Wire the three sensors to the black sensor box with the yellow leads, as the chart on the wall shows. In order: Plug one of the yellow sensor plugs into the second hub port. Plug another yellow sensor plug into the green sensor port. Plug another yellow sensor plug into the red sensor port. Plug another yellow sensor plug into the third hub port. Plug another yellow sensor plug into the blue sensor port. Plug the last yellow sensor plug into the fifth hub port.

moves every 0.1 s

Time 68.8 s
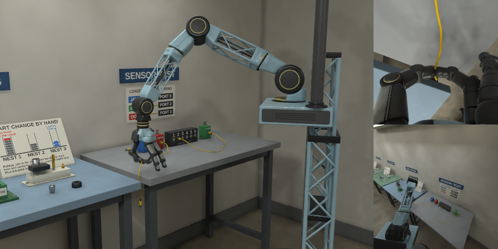C510 R449630698499600500592501460000t500489657i530598675m500506658r470594677e515472733

hold
hold
hold
hold
hold
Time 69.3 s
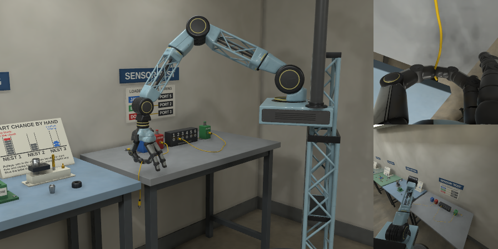C510 R449630698499600500592501460000t500489657i530598675m500506658r470594677e515472733

hold
hold
hold
hold
hold
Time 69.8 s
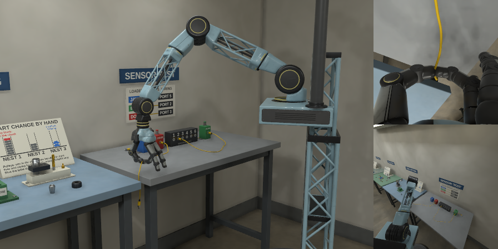C510 R449630698499600500592501460000t500489657i530598675m500506658r470594677e515472733

hold
hold
hold
hold
hold
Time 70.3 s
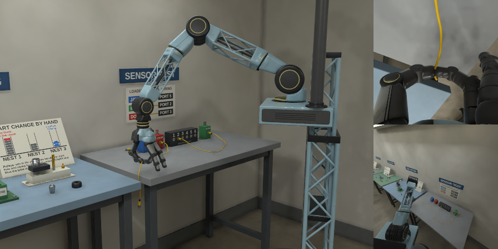C510 R449630698499600500592501460000t500489657i530598675m500506658r470594677e515472733

hold
hold
hold
hold
R500495501
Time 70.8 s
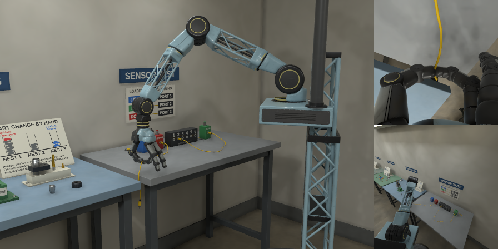C510 R449630698499600500592501460000t500489657i530598675m500506658r470594677e515472733

R500491502499500499500
R500485503
R500481504500500500500
R501475504500500502500
R502470506500500502500
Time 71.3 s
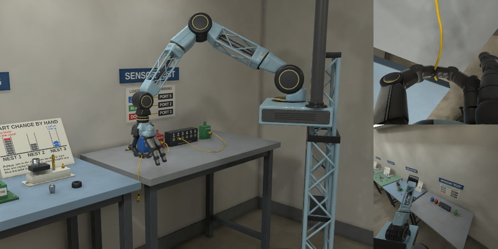C510 R449622699499600500592501460000t500489657i530598675m500506658r470594677e519466735

R501465509500501503500
R501462511500501504500
R502460511500501505500
R503460512499502506500
R503461515499505506500
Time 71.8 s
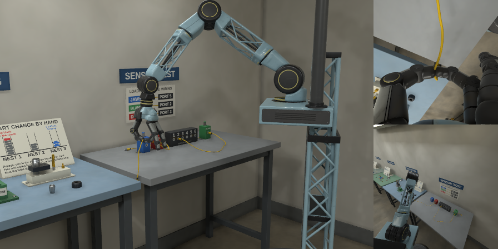C510 R450605704492600500591507459000t500489657i530598675m500506658r470594677e530451738

R503462517499508506500
R504464518499510506500
R505466520499512507500
R506469524499513506500
R508471526498513506500
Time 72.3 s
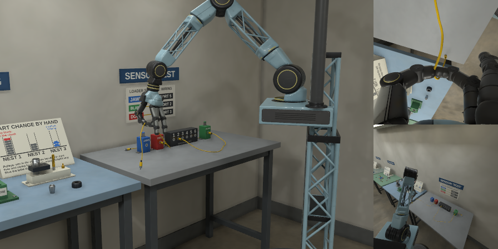C510 R452585714479598501580517442000t500489657i530598675m500506658r470594677e545436738

R511477529498512505500
R512482533499512505500
R513488532499510503500
R513492529500507502500
R511496525500504501500
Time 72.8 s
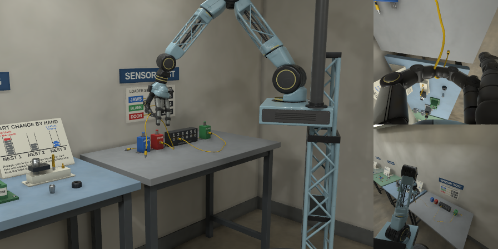C510 R458576730472596503566521428000t500489657i530598675m500506658r470594677e558427740

R510498520501503500500
R507499515
R505499510
R503500506
hold
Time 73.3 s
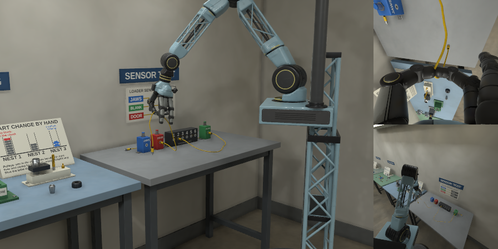C510 R461576737472596505564522426000t500489657i530598675m500506658r470594677e561426742

hold
hold
hold
hold
hold
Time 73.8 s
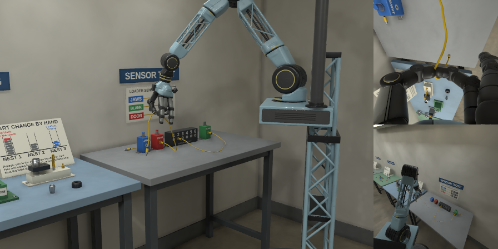C510 R461576737472596505564522426000t500489657i530598675m500506658r470594677e561426742

hold
hold
hold
hold
hold
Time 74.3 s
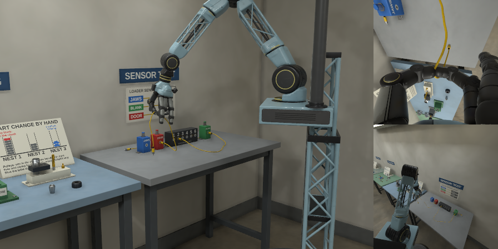C510 R461576737472596505564522426000t500489657i530598675m500506658r470594677e561426742

hold
hold
hold
hold
hold
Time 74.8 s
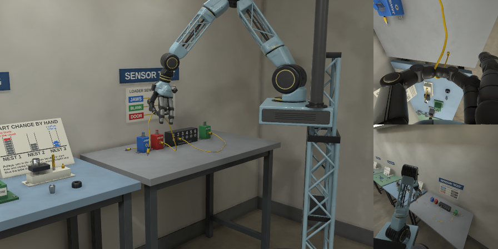C510 R461576737472596505564522426000t500489657i530598675m500506658r470594677e561426742

hold
hold
hold
hold
hold
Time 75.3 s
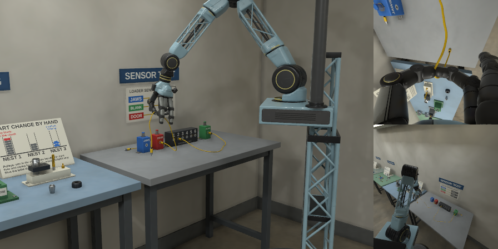C510 R461576737472596505564522426000t500489657i530598675m500506658r470594677e561426742

hold
hold
hold
hold
hold
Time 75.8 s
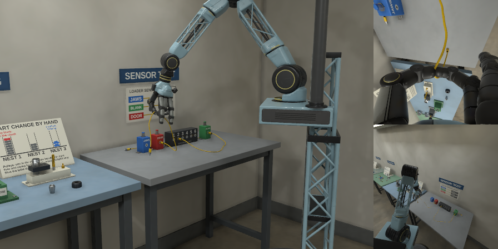C510 R461576737472596505564522426000t500489657i530598675m500506658r470594677e561426742

hold
hold
hold
hold
hold
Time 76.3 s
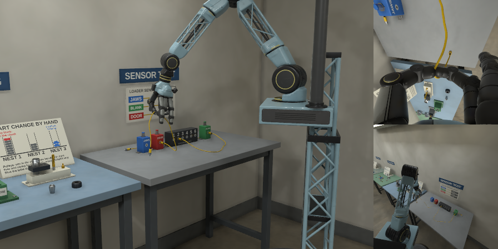C510 R461576737472596505564522426000t500489657i530598675m500506658r470594677e561426742

hold
hold
hold
hold
hold
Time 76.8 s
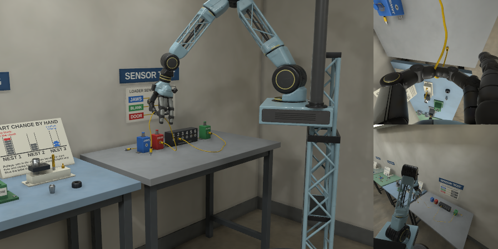C510 R461576737472596505564522426000t500489657i530598675m500506658r470594677e561426742

hold
hold
hold
hold
hold
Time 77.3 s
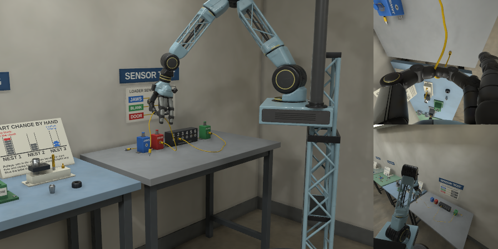C510 R461576737472596505564522426000t500489657i530598675m500506658r470594677e561426742

hold
hold
hold
hold
hold
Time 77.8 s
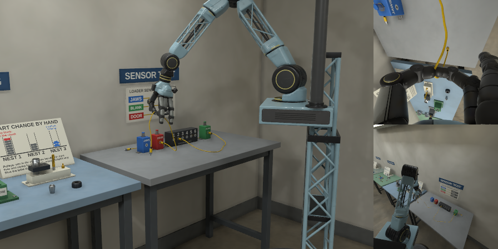C510 R461576737472596505564522426000t500489657i530598675m500506658r470594677e561426742

hold
hold
hold
hold
hold
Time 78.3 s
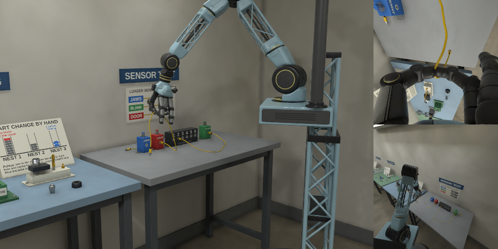C510 R461576737472596505564522426000t500489657i530598675m500506658r470594677e561426742

hold
hold
hold
hold
hold
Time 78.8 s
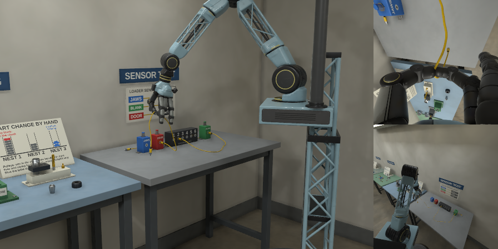C510 R461576737472596505564522426000t500489657i530598675m500506658r470594677e561426742

hold
hold
hold
hold
hold
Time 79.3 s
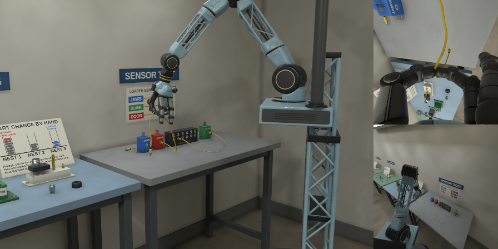C510 R461576737472596505564522426000t500489657i530598675m500506658r470594677e561426742

R502503501
R504507502
R507512503
R509516504500501500500
R512520506499502499500
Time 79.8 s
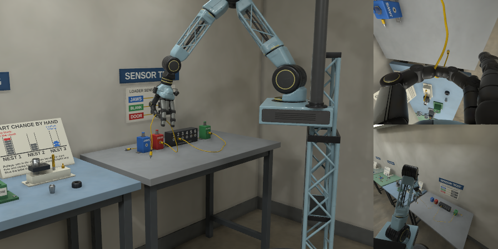C510 R464580738472596505564522426000t500489657i530598675m500506658r470594677e559427742

R515523507499502498500
R520527509499503497500
R522530508498504496500
R524531509498505495500
R524531510498506494500
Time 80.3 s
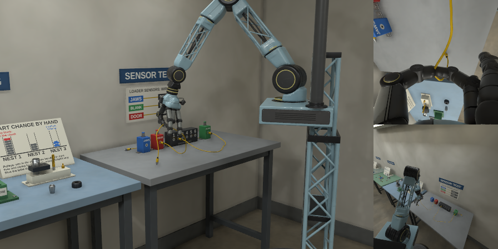C510 R474594742478597503560516422000t500489657i530598675m500506658r470594677e554431745

R524530511498506493500
R525530510498507493500
R526530510498507493500
R526530509498507493500
R525529509498506493500
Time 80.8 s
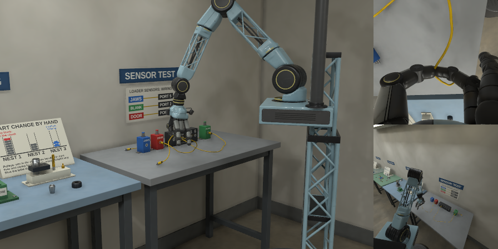C510 R487610747490599502552507415000t500489657i530598675m500506658r470594677e548438750

R525529510499506494500
R525529510499505495500
R526529508499504496500
R527529509500503497500
R527529509500502498500
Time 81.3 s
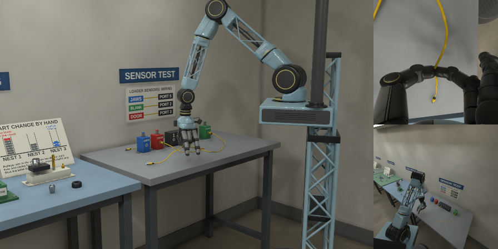C510 R499623751498600500545501411000t500489657i530598675m500506658r470594677e541447754

R524526508
R522523507
R518519506
R514515504
R510512503
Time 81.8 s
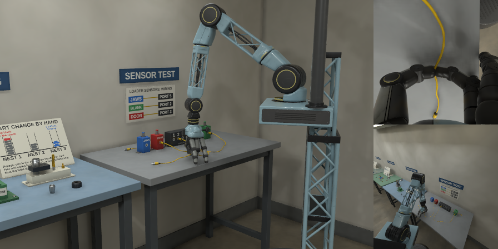C510 R510636755499600500544501410000t500489657i530598675m500506658r470594677e535453754

R507509502500500499500
R505508502
hold
hold
hold
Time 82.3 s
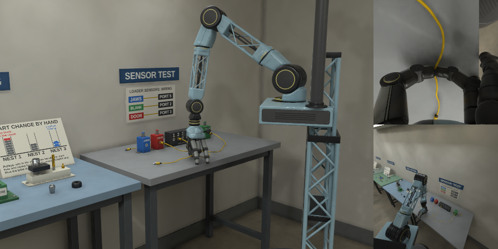C510 R512638756500600497543497410000t500489657i530599675m500506658r470597675e537455760

hold
R500500500500500500500
hold
hold
Rr500499500
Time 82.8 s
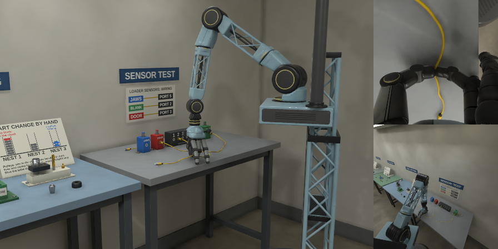C510 R512638756500600495542496409000t500489657i530598675m500506658r470595676e538455762

hold
hold
hold
hold
R500500500500500500500
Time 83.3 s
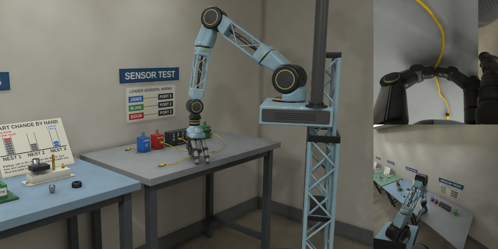C510 R512638755500600496543496410000t500489657i530598675m500506658r470596676e537455761

hold
hold
hold
hold
Rt500514491i500501499m500476483r500502500
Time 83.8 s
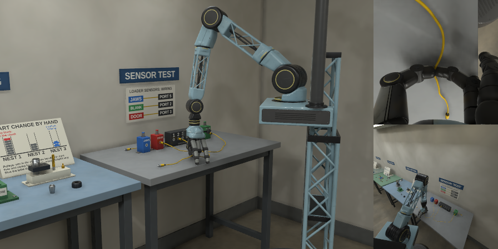C510 R512638755500600495542496410000t500489657i530598675m500506658r470595676e538455762

Rt500502496i500511493m500492492r500510495
Rt500487500i500521487m500513500r500520489
Rt500481503i500521486m500522502r500516490
Rt500481504i500515489m500523503r500515489
Rt500488502m500514501r500511491
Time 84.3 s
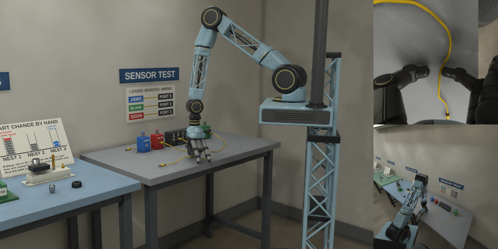C510 R512638755500600496542496410028t500473658i530620662m500525660r470615665e538455762

Rt500495500i500505496m500505500r500510492
Rt500499500i500504497m500499500
Rt500501499i500502498m500499500
hold
R500498500502499500500t500501500i500501499
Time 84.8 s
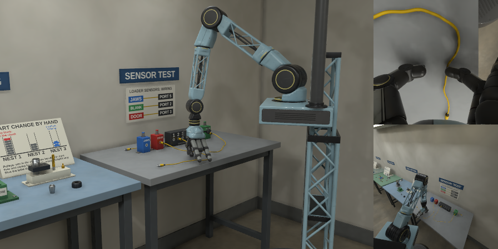C510 R512638755500600496542496410036t500469658i530623659m500529660r470625657e537455761

R500494499505498501500
R500490498
R498486497504499503500
R493482497504500507500
R488478492505499510500
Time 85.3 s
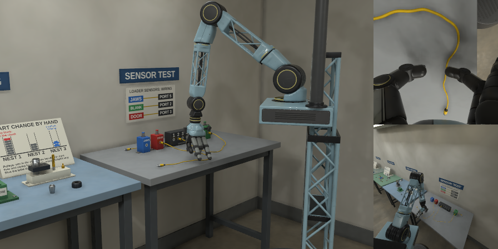C510 R510632755495600502544504410036t500469658i530623658m500529660r470625657e535449747

R484481488505499510500
R483487490504499510500e491493447
R481492491504500511500e490498453
R481493490504500511500e491500457
R473492485504499511500e491502458
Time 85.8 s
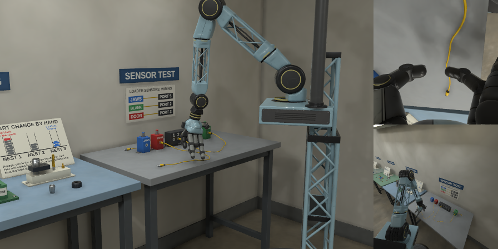C510 R501625750476597509543519412036t500469658i530623658m500529660r470625657e532445723

R461493479503498511500e491505459
R450495474502498508500e493505470
R446497473500497502500e496504489
R450500475498497494500
R456504479497498487500
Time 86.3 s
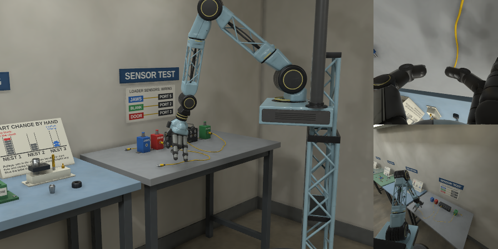C510 R478623738469595509545523414036t500469658i530623658m500529660r470625657e529447714

R462508483496499484500
R470514488496499483500
R480521493496499484500
R490524496497499487500
R496521498498500492500
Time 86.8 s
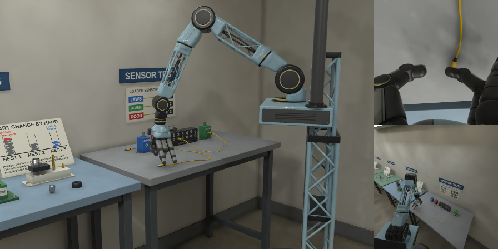C510 R465632732496600504550505414036t500469658i530623658m500529660r470625657e522460733

R499512499499500496500
hold
hold
hold
R500492501
